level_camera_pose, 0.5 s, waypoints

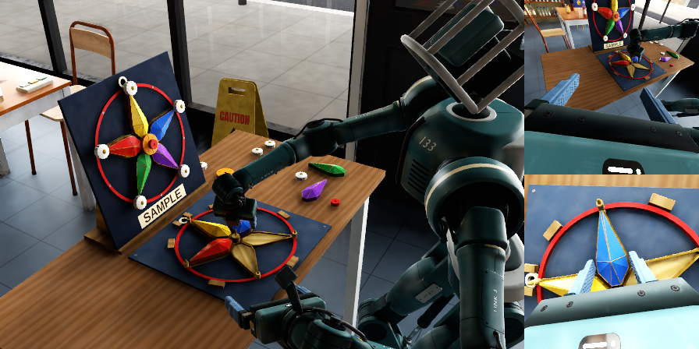R -72 943 1263, 12 87 48, 97 0 -24, 61. L -8 685 703, -42 36 84, 91 13 40, 110. Base. Camera 975, -1 53 85, 100 1 0
R482736566512587548597500476061 L498671426458536584591513540110 B500500500

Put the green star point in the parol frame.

R483730568512587548597500477061
